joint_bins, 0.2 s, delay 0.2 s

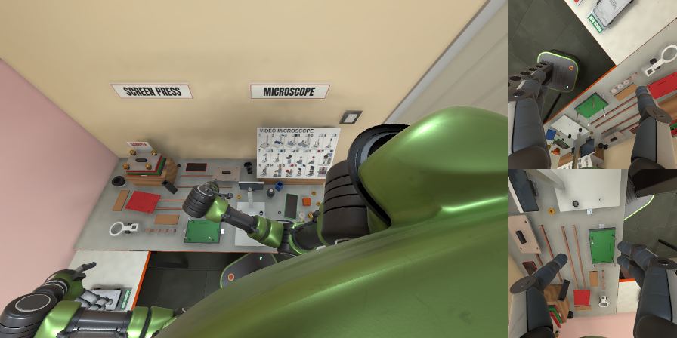R joints -44 -1 122 -39 -104 -122, 387 -24 316, -1 2 -100, -87 50 2, 73, tips 0 -46 145, 12 44 147, -12 44 147. L joints 51 -12 135 24 -90 149, 318 431 335, 0 1 -100, 98 21 0, 126, tips 0 75 145, 12 -74 147, -12 -74 147. Torso joints 830. Base. Camera 89 -51 1021, 46 -25 -85, -49 -87 -1

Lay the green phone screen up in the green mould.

132 124 133 130 130 126 147 128 128 128 128 128 128 128 128 128 124 124 134 125 129 131 255 128 128 128 128 128 128 128 128 128 128 128 130 128
